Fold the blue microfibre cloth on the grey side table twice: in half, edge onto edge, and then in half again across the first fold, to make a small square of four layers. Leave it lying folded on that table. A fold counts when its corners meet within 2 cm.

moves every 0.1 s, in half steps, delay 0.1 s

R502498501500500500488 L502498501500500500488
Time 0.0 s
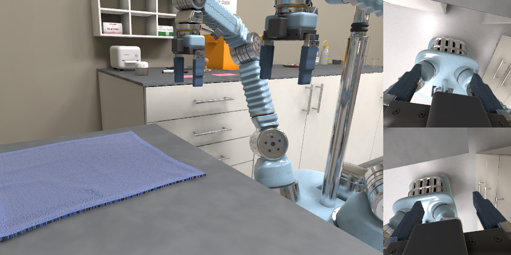C516 R497529449501600500448500585094e549503500 L549519398500600500448500585094e616501379

R486504491500480500500 L483508487500518500500
R464516476499452502482 L455526468499544502476
R445524464499430502500 L432540455499562502500
R442526463499422504488 L427542450499568502488
R440526462500422504500 L427542450499570502500
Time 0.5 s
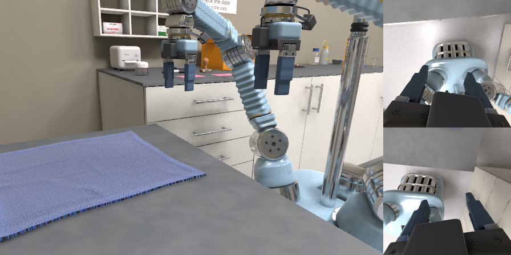C516 R488533443500600499417500556058e537507498 L537526391500600500483500598058e609502378

R442526461500422504488 L429542451499570502488
R442526461501422503500 L427542450499572504500
R442526463500422504488 L427542450499572504488
R440528462500422504500e434542466 L427542450497570503500
R442526461500422504488 L429542451497570503488
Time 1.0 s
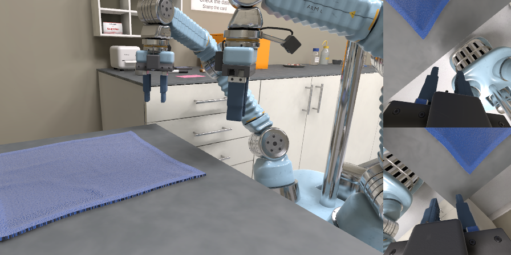C516 R472541434498600499401497490033e520515490 L518538378498600500543501590034e594507375

R440528460500422504500 L427542450497570503500
R442526461500424504500 L429542449497570503500
R458520471501442503500e473524458 L446530462497554501500
R482508487501470503500 L475514482
L496498499499506502500
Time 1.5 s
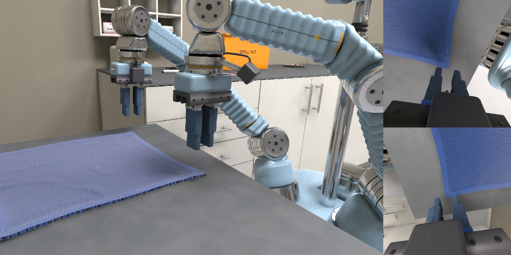C516 R460547426497600498420496441021e511523480 L503547368498600500580502560022e581514372

L504496501
hold
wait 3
R502494501 L504494501
R504492501
hold
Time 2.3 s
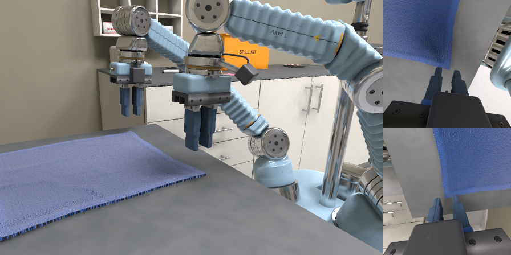C516 R460547426496600498420496440021e511522481 L503547368497600499580503560022e581514372

L503496499
hold
hold
R501502498 L502502501
R497530497503500497500 L498530499501500498500
R494558498505500493500 L494556498502500494500
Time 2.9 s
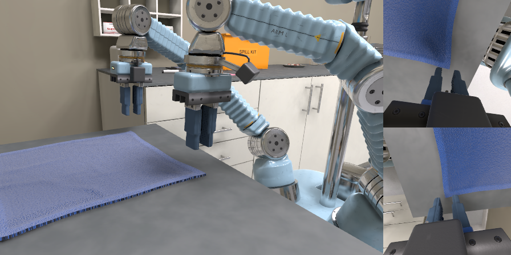C516 R460547426496600498420496440021e510523481 L503547368497600499580503560022e582514372

R494560498 L493560497
R498544499501500496500 L498544499
R500526500 L502526501500500500500
R500518500 L502518501
R502512501 L500512500
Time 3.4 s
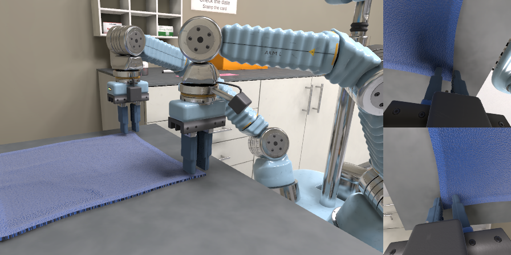C516 R459559426500600500420500440021e508525484 L502559368500600500580500560022e582514370

R503508499 L503508499
hold
L503508499
hold
hold
R500504500500500500490 L501506498501500498490
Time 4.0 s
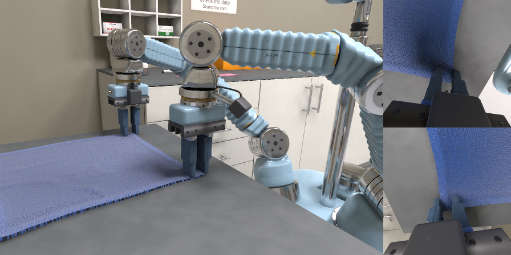C516 R459560426500600500420500440021e508525484 L502560368499600500580501560022e582514370

R501504498500500500490 L499504497501500498490
R499502497501500498490 L499504497499500497492
R499502497501500498496 L499504497
R497502497500500500495 L499502497501500498495
L499502497
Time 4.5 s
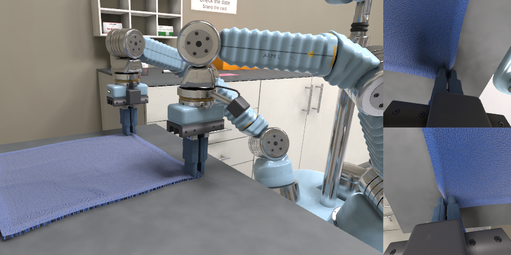C516 R458560425500600500420500441005e508525483 L502560368499600500580501560004e581515370

R496502499
R498502499
hold
R500502500502500501490
hold
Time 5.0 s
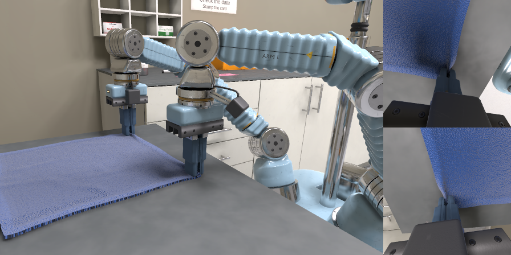C516 R458560425500600500420500441004e508526483 L501560368500600500580500560004e580515370

hold
R514476509497500501500 L512478509497500501500
R528452522497500503500 L527456519497500503500
R548442538495500507500 L548442536495500507500
R561448547495500509500 L561450547495500509500
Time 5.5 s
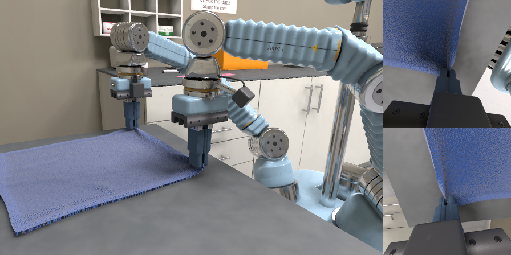C516 R463553429497600498420497441004e513521488 L506553371497600498580503560004e586511371

R570456557494500510500 L572456558495500509500
R577460562492498510500 L578462560495500509500
R577464562495498509500 L578464560495500509500
R575464557495500507500 L575464557495500507500
R567466549 L566466551499500504500
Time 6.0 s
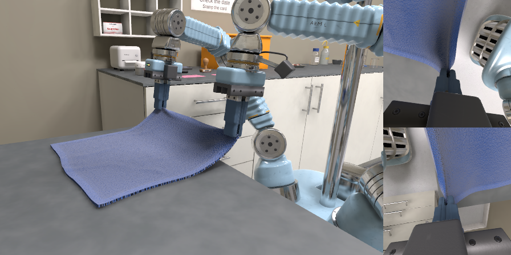C516 R481544443489599493421487441004e543505502 L525544386489599493580513559004e607503374

R556468543499500502500 L556470543499500502500
R534478528499500502500 L533480526
R515490512 L514490509
hold
hold
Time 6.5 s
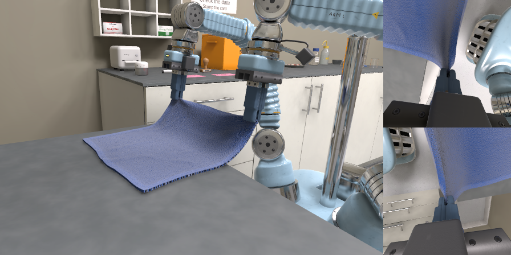C516 R489540449488599492421486441004e559501499 L532540392489599493580513559004e613502375

hold
L502498501499500502500
hold
hold
R473480481499500504500 L473480481499500504500
R442464461495498507500 L443464463496498505500
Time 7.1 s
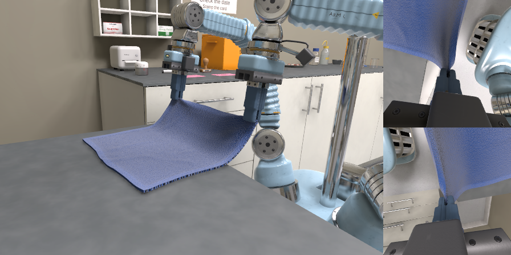C516 R487539448487599492421485441004e556502500 L531539391487599493579515559004e612502375

R418460447495498509500 L421462448495498507500
R411464442494498510500 L415466444495498509500
R407480434494498510500 L412480438494498510500
R406498432493498512500 L411498436494498510500
R409518431493498512500e420548441 L412518434493496512500
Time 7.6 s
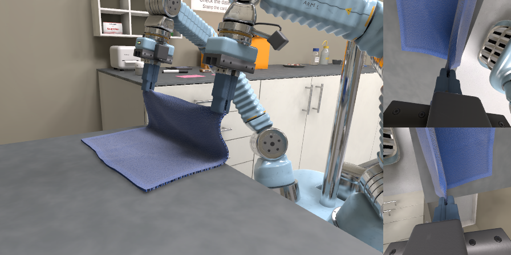C516 R465533433480597487423476440004e523514494 L509533377482598489577522560004e593507376

R414534435493498512500 L416534435494496510500
R419550439494498510500 L420548439494498510500
R426556442495498509500 L427556444495500509500
R435560447 L437560448
R444560455499500504500 L447560454
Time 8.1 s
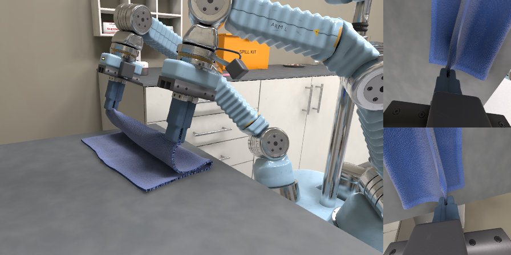C516 R445546418475595482426469440004e509524482 L489546362476596484575529560004e579514373

R456556464 L457558462
R468548473 L468548473
R482526485 L482526485
hold
hold
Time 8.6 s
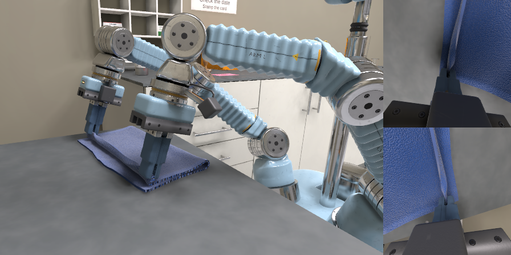C516 R437556412474595482426468441004e505530477 L481556356475596484575529560004e574519371

hold
hold
R502496501500500500516 L502498501500500500516
hold
hold
hold
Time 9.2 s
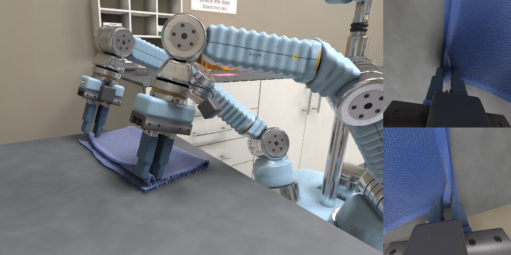C516 R437556413474595482426468441020e504530476 L481556356475596484575529560020e574519371

R496488494497500507514 L498488495500498506513
R486472486492500516500 L486472486496498516500
R493454480489504517503 L497456480496498516503
R512444475490514509500 L527446480
R537448465490526498500 L567450476501500498500
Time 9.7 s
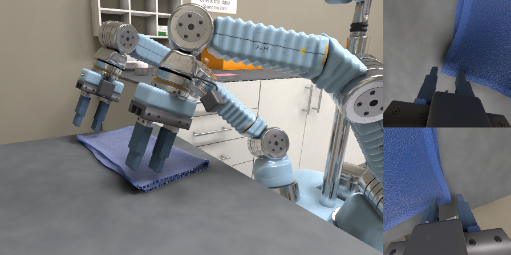C516 R436549409465591478427458446036e507527476 L482549353468593482571536560036e577517370

R559460452486540491500e517488466 L598460469504502491500
R578474442482554487500e519486467 L616468465506502485500
R594482429480564484500e525484463 L628466463508502484500
R603484422479570483500e529484451 L630464464508500484500
R609486418477576482500 L622464466506500483500
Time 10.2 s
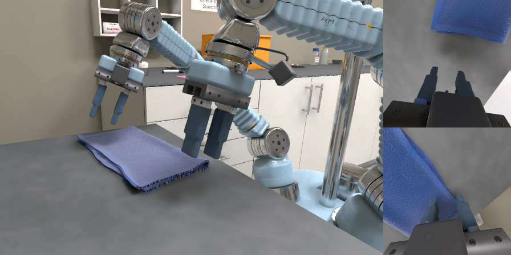C516 R456542393465592481407463492036e513523467 L510540344477597487575526561036e598509365

R608494419477576482500 L605470472506500485500
R609498418477576482500 L587474475505500487500
R600504423479572483500 L567480481504500489500
R591514430480568486500 L550484487
R585522436483562489500 L538488491502500494500
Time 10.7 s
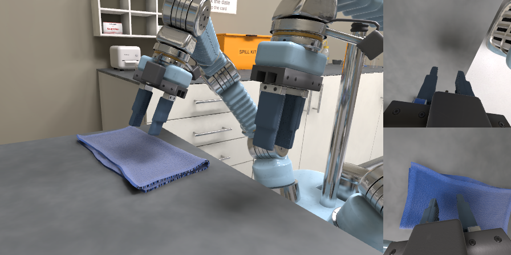C516 R481543372466593486420480556036e522521451 L530534338487599491577516562036e609506364

R575524445485554490500 L526490495
R554520461488538493500 L514494497
R526508482493518495500
hold
R501496503500500500500
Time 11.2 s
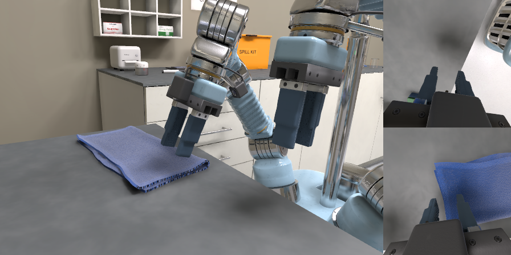C516 R492547364467594488438489578036e526522444 L534534336488599491577514562036e611506364

R501496503 L501496503
hold
hold
R499498504
Re492506499 L499496504
hold
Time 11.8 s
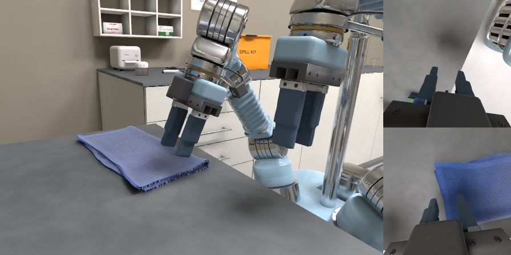C516 R492547364467594488438488578036e526522444 L534533337488599491577514562036e611506364

R499498502
R499496502
hold
R499500502
R497520503501498498500
R493542506503498497500
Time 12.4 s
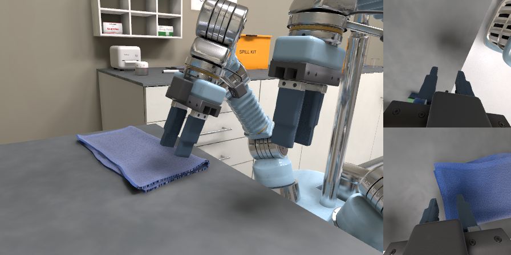C516 R492549364467594488438488577036e525522445 L534533337488599491577514562036e611506364

R493546506503498497500
R494540504
R497526503
R497520501
R500512500
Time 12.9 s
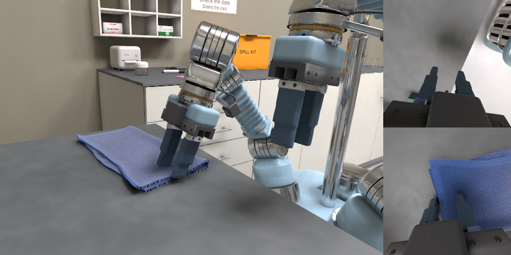C516 R490559364469594489437488577036e522523447 L534533337488599491577514562036e611506364

R499510502
R499506502
hold
hold
R497506503502498501490
R493506508502498501490
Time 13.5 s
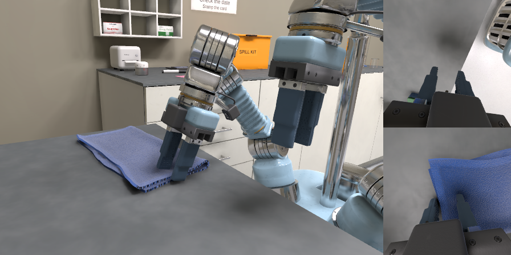C516 R490559364469594488437488576036e521523448 L534533337488599491577514562036e611506364

R490504515502500501490
R487502517500500500490
R491502512500500500490
R496504505501500498492
R499504504501500498492
